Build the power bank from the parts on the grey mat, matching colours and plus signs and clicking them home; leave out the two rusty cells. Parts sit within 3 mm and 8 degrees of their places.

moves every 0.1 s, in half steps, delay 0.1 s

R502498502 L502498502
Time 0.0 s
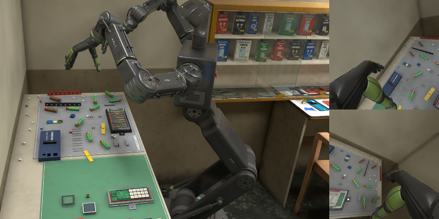C526 R447644697500600500401500515096t515488623i521606624m504606625r487607622l472604602e505588764 L427633607500600501599500485096t515512623i521394624m504394625r487393622l472396602e488626550

Rm500498500
Ri498500500m500481499r500489501l500498501
Ri496500500m500456485r500458494l502476507
Ri495500500m502445462r502437467l506446496
Rm502460457r503450448l507440468
Ri498500500m502483470l505462455
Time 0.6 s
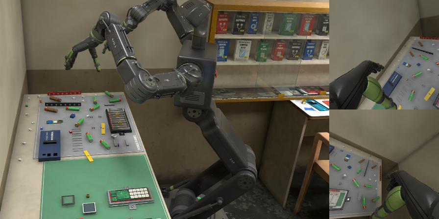C526 R447644697500600500401500515075t515488623i517605624m505552599r489549602l476561605e505588764 L427633607500600501599500485096t515512623i521394624m504394625r487393622l472396602e488626550

Rl501489465
Rm500499494l500500486
Rm500500495r500501495l500501494
R502494502 L503492503
R502480502e500484500 L503480503e500482500
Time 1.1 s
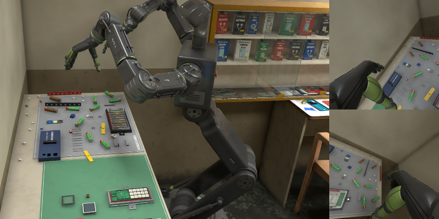C526 R447644697500600500401500515072t515488623i515605624m506543575r490540568l478538561e505588764 L427633607500600501599500485096t515512623i521394624m504394625r487393622l472396602e488626550

R503464503e500466500 L502464502e500466500
R503450503e500456500 L502450502e498456500
R502448502e500456500 L502446502e497454503
R502450502e500456500 L505450503e498456502
R502456502e500458500 L505454503e500458500
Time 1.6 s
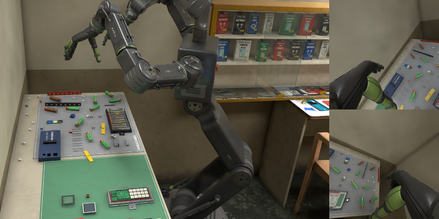C526 R447633697500600500401500515072t515488623i515606624m506544574r490540566l478539560e506580764 L427622607500600501599500485096t515512623i521394624m504394625r487393622l472396602e487617550

R502460502e500460500 L502458502e500460500
R504460501e500462500 L502458502e500462500
R504462501e498462500 L502462502e500462500
R503472503e496462501 L503472503e503466495
hold
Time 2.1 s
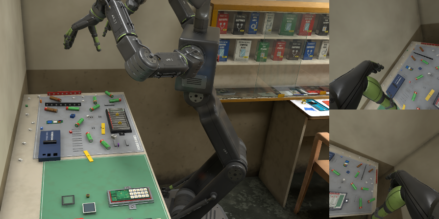C526 R447622697500600500401500515072t515488623i515606624m506544574r490540566l478539560e506569764 L427611607500600501599500485096t515512623i521394624m504394625r487393622l472396602e487606550

L504496501
hold
L504494501
hold
B500500501
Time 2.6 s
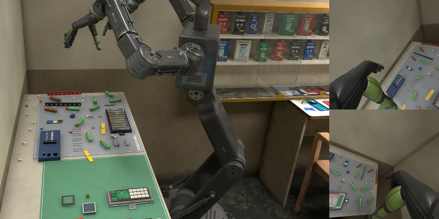C526 R447622697500600500401500515072t515488623i515606624m506544574r490540566l478539560e505566764 L428611607500600501599500485096t515512623i521394624m504394625r487393622l472396602e488604550

B500500506
R502498502 B500500515
B500500526
B500500536
B500500546
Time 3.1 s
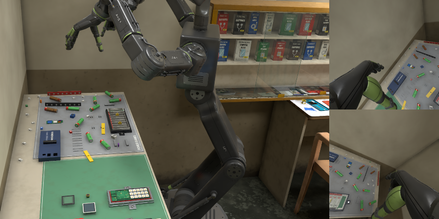C526 R446622692500600500400500509072t515488623i515606624m506544574r490540566l478539560e501566762 L431611600500600501600500490096t515512623i521394624m504394625r487393622l472396602e493604547

B500500554
B500500561
B499500567
B499500572
B500500576
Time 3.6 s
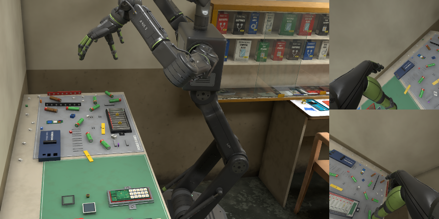C526 R443622668500600500401500487072t515488623i515606624m506544574r490540566l478539560e483566750 L449611576500600501599500513096t515512623i521394624m504394625r487393622l472396602e519604538

B500500579
B500500580
B500500579
B500500578
B499500575
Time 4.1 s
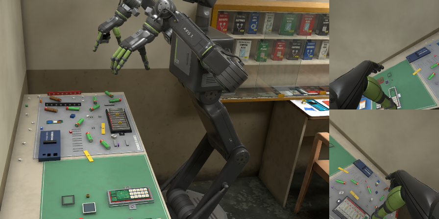C526 R448622636500600500409500458072t515488623i515606624m506544574r490540566l478539560e462566726 L481611550500600501591500542096t515512623i521394624m504394625r487393622l472396602e559604535

B499500570
B500500565
B500500558
B500500550
B500500541
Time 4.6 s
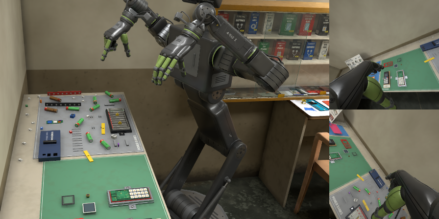C526 R459622612500600500422500437072t515488623i515606624m506544574r490540566l478539560e449566702 L512611537499600501578500563096t515512623i521394624m504394625r487393622l472396602e592604542

B500500532
B500500522
B500500512
hold
hold
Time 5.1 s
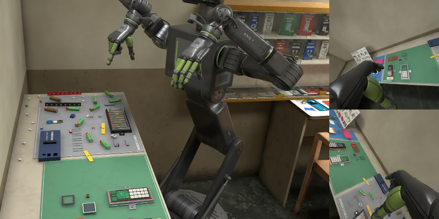C526 R464622604500600500428500430072t515488623i515606624m506544574r490540566l478539560e446566691 L524611534499600501572500569096t515512623i521394624m504394625r487393622l472396602e606604547

hold
hold
hold
R486514509500494500500t500505501i500495501
R467534517500488500500t500512501i500489501
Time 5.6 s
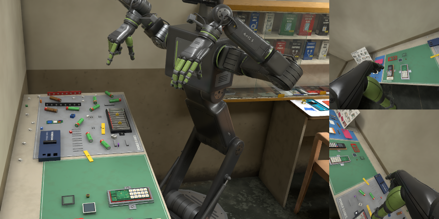C526 R464622604500600500429500430071t515488623i515605624m506544574r490540566l478539560e446566691 L524611534499600501572500569096t515512623i521394624m504394625r487393622l472396602e606604547

R441558529500478500500t500514501i500486501
R420578536500470500500t500512498i500486494
R401600544500462500500t500510492i500487486e444594582
R388616551498456500500t500513484i500488484e457604591
R385624554498454500500t501510485i501491489e470606586
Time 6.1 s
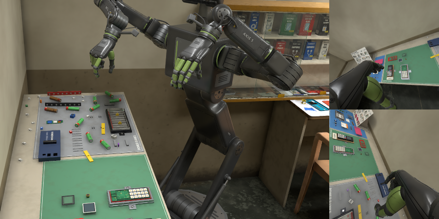C526 R444643613500600501450501413039t515508620i516581615m506544574r490540566l478539560e434583705 L523611534499600501572500569096t515512623i521394624m504394625r487393622l472396602e606604547

R385622554500454500500t501509490i501497495e482594569
R392612550500458502500i500498499
R401602544498462502500t500504498i500498499e492576530
R407598541498462502500t500501499i500498500e493570514
R407596541500462502500t500502499i501497499m500500499r500500499l500501499
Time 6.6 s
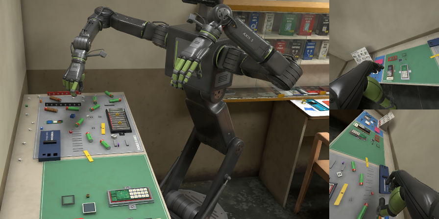C526 R414674625501600500487500401024t516520606i516574607m506544574r490540566l478539560e429607722 L524611534499600501572500569096t515512623i521394624m504394625r487393622l472396602e606604547

R409592541498462502500t500499500i500500501m501500500r500500499
R414578539498464502500m500500501r499500500
R418558538500466502500t500499501m500500501r500500501l501500501
R435554529500472502500
R453564520498480502500i500500499
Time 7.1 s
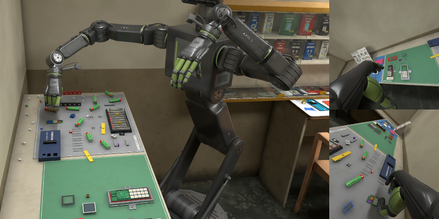C526 R390696636501600500519500402024t516520606i516574608m506543575r490540566l479539560e427623716 L523611534499600500572500569096t515512623i521394624m504394625r487393622l472396602e606604547

R474550514498488502500
R491520506
R500500502
hold
hold
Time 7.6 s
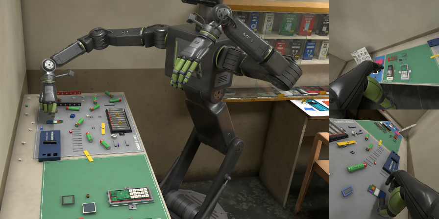C526 R385704638500600499526499404024t516520607i517574607m506544575r490540567l479539560e426631709 L523611534499600500572500569096t515512623i521394624m504394625r487393622l472396602e606604547

hold
hold
R502496502
hold
hold
R510512500
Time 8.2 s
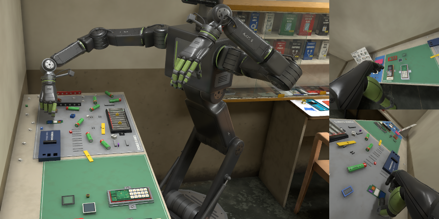C526 R385704638500600500526500403024t516520607i517574607m506544575r490540567l479539560e426631710 L523611534499600501572500569096t515512623i521394624m504394625r487393622l472396602e606604547

R518528498502500500500e500506492
R516536499
R508532498
R502526502
R500516502
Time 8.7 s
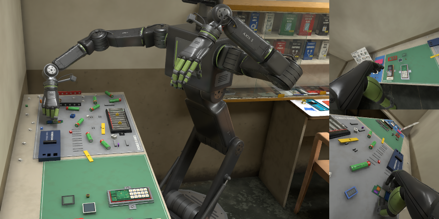C526 R388711637500600501526501403024t516520607i517574607m506544575r490540567l479539560e427633708 L523611534500600501572500569096t515512623i521394624m504394625r487393622l472396602e606604547

R502510502
R502506502t500506500i500495501
hold
Rt501505500
Ri501495500
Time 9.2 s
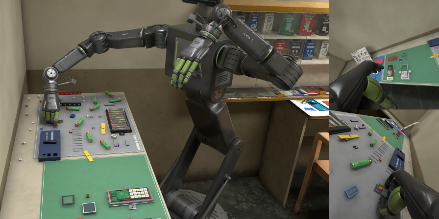C526 R388714637500600500526500403018t516524607i517570608m506544575r490540567l479539560e427635707 L524611534499600501572500569096t515512623i521394624m504394625r487393622l472396602e606604547

Ri501495500
Rt500501500i501495500
Rt500503499i500495500
Rt500500499i500499500m500500499r500500499
Rt500503498i500497498m500500497r500500497l500500498
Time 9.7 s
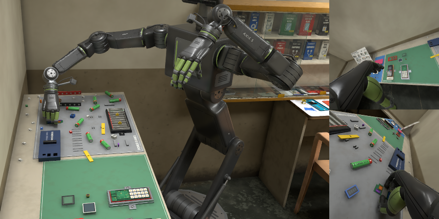C526 R388714637500600500526500403014t517526607i518565608m506543575r490540567l479539560e427635707 L524611534499600501572500569096t515512623i521394624m504394625r487393622l472396602e606604547

hold
Rt500504499i501495499m500500497r500500497l500500497
Rm500500497r500500497
Rm500500497r500500497l501500498
Rm500500497r500500497l501501498
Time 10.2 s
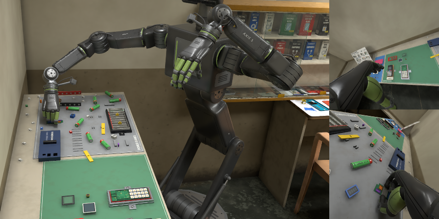C526 R388714637500600500526500403013t518526607i518566608m506544571r490540563l479539557e427635707 L524611534499600501572500569096t515512623i521394624m504394625r487393622l472396602e606604547

hold
R502496502m500500497r500501497l500500498
R502470502
R502442500m500501497l500500498
R500426500
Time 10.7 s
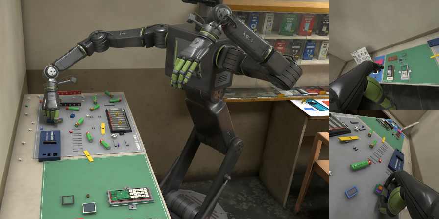C526 R388710637500600501526500403013t518526607i518566608m506544566r491541559l479540554e427634708 L523611534500600501572500569096t515512623i521394624m504394625r487393622l472396602e606604547

R502430502r499501499l500501499e497462513
R502454502
hold
hold
hold
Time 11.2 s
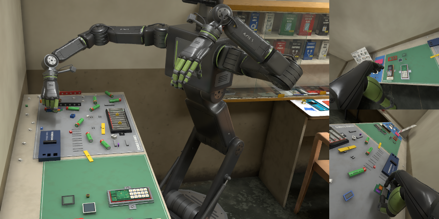C526 R388699637500600501526501403014t518526607i518566608m506545564r490542558l478541552e426626712 L524611534499600501572500569096t515512623i521394624m504394625r487393622l472396602e606604547

B499500499
B495502491
B487505475
B478508458
B471511445
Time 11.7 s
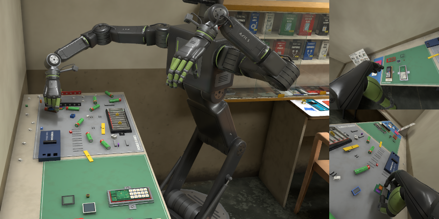C526 R389700646501600501521501402014t518526607i518566608m506545564r490542558l478541552e430626717 L519611537500600501575500566096t515512623i521394624m504394625r487393622l472396602e604604547

B467513437
B466514434
B468513437
B472511446
B479508459
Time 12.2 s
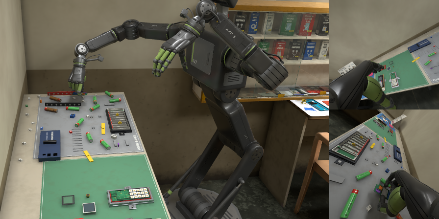C526 R408699691500600500498500400014t518526607i518566608m506545564r490542558l478541552e462627749 L510610554499600500589500546096t515512623i521394624m504394625r487393622l472396602e593604543

B488505475
hold
hold
hold
hold
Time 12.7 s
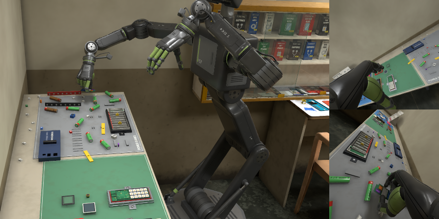C526 R413699701500600500492500400014t518526607i518566608m506545564r490542558l478541552e475627758 L506611558500600501591500541096t515512623i521394624m504394625r487393622l472396602e588604543

hold
hold
hold
hold
hold
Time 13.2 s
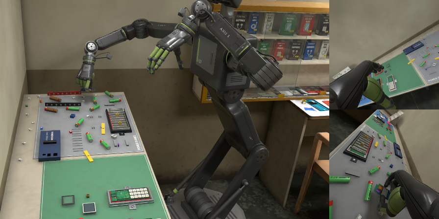C526 R413699701500600500492500400014t518526607i518566608m506545564r490542558l478541552e475627759 L507611558499600501591500541096t515512623i521394624m504394625r487393622l472396602e588604543

hold
R520498487500496500500
R541496473500492500500
R566496455500486500500
R585496440500480500500
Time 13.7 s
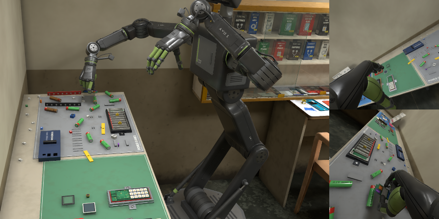C526 R419699697500600501496501400014t518526607i518566608m506545564r490542558l478541552e475626760 L506611558500600501591500541096t515512623i521394624m504394625r487393622l472396602e588604543

R596498432500476500500e503488505
R599498427498476500500e497486497
R599498427498478500500
R592500435500478500500
R573512449500482498500
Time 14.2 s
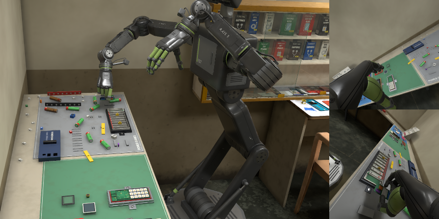C526 R444699678500600500517500402014t518526607i518566608m506545564r490542558l478541552e476623761 L506611558500600501591500541096t515512623i521394624m504394625r487393622l472396602e588604543

R550526465498488498500
R525528484
R508520498i501495497r500501500
hold
R500500502
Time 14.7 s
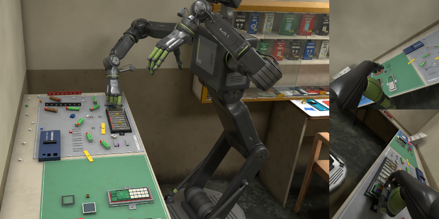C526 R453705672500600500525500403014t518526607i518566608m506545564r490542558l478541552e474626757 L506611558500600501591500541096t515512623i521394624m504394625r487393622l472396602e588604543

hold
hold
R504504499505500495500e493494487
R506510499508502490500
R504512499506502490500
R502512502504500491500
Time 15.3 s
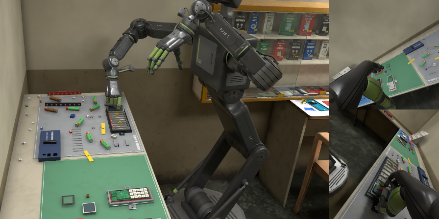C526 R454706672504600503524502403014t518526607i518566608m506545564r490542558l478541552e473626755 L506611558500600501591500541096t515512623i521394624m504394625r487393622l472396602e588604543

R502508502
R502504502
R500502502
hold
R498498500
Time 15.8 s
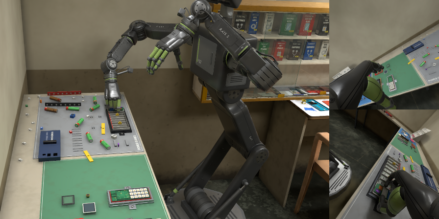C526 R454709672508600505524502403014t518526607i518566608m506545564r490542558l478541552e472628753 L506611558500600501591500541096t515512623i521394624m504394625r487393622l472396602e588604543

R496498499
R498498500499500504500
R502498502498500511500t500502499i500496498
R503498503497500513500t500501500i500499500
R504498501496500509500t500499500i500501500
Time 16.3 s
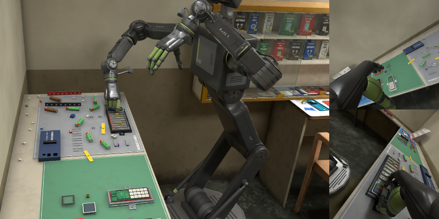C526 R453709672504600504524503403014t518526607i518566608m506545564r490542558l478541552e472627753 L506611558500600501591500541096t515512623i521394624m504394625r487393622l472396602e588604543

R502498502t500498500i500502500
R500496502500500502500
R500488502t500500499m500499504r500500502l500499502
R502476502t500501499m500499507r500500504l500499503
R502456502m500499507r500498506
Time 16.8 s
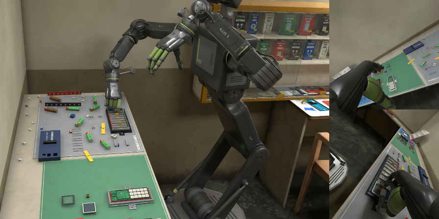C526 R453708672500600503524503403016t518524607i518567608m506544565r490542558l478541553e473626755 L506611558500600501591500541096t515512623i521394624m504394625r487393622l472396602e588604543

R502440500m500500505e502468508
R502442500m500500503r500500502l500500502
R502454502r500500502
R502474502m500500501r500500502
R502490500l501500502
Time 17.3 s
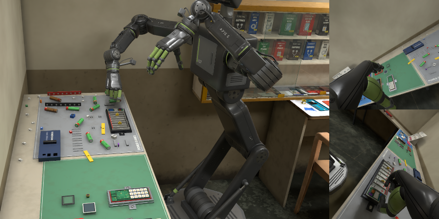C526 R453695672499600503524503403015t518525606i518567608m506543573r490541564l478540557e474620757 L506611558500600501591500541096t515512623i521394624m504394625r487393622l472396602e588604543

hold
hold
Rl500499501
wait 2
R502500502
hold
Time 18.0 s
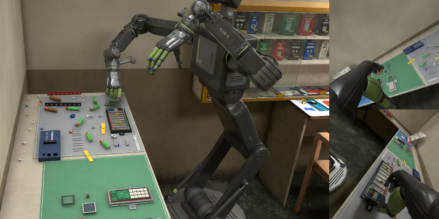C526 R453694671500600503524503403015t518525606i518567608m506543574r490541566l478539559e474620757 L506611558500600501591500541096t515512623i521394624m504394625r487393622l472396602e588604543

hold
R502498502
hold
Rt500500501i499502502m500500501
Rt500495509i499509511m499501512
Rt500481517i501523517m498514535
Rt500470515i505531513m499537546
Rt498470507i505524505m501557536
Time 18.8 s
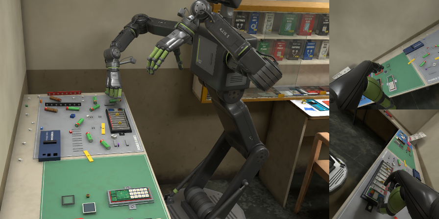C526 R453695671500600503524503403028t518519617i517579620m505545590r490541566l478539559e474620757 L506611558500600501591500541096t515512623i521394624m504394625r487393622l472396602e588604543

Rt498481500i505511500m502542517
Ri503505499m502526502
Rt499497499m500512499
Rm500507499
B502498502
